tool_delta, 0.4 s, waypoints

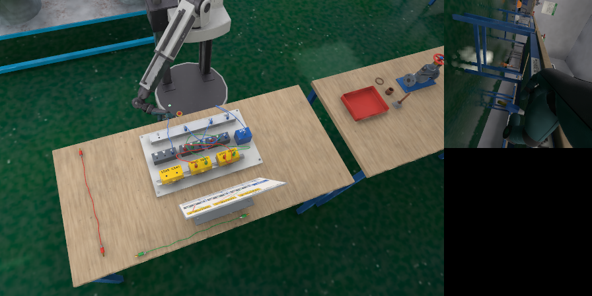R -183 1601 911, 44 44 -79, 90 -20 39, 13, tips 17 25 104, 17 70 105, 7 36 87, -9 31 78, -18 32 70. Base. Camera 2276, 8 90 43, 100 -9 0

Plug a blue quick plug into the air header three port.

R496500516499499502501t500501500i500500500m499500501r500500499l500500501 B500500500
